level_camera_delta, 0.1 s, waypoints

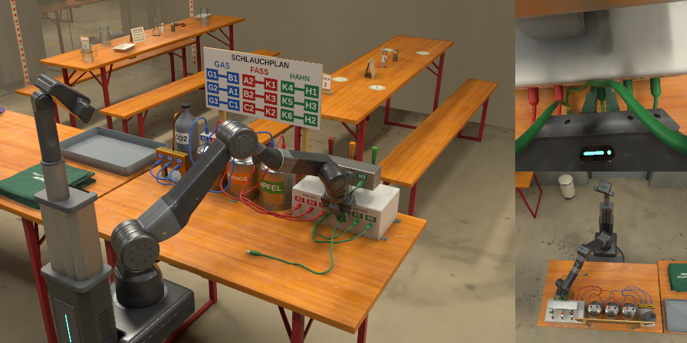R 294 1031 1763, 23 90 37, 85 0 -52, 14. Base. Camera 1099, 0 43 90, 100 1 0

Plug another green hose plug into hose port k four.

R500500498499500501515 B500500500
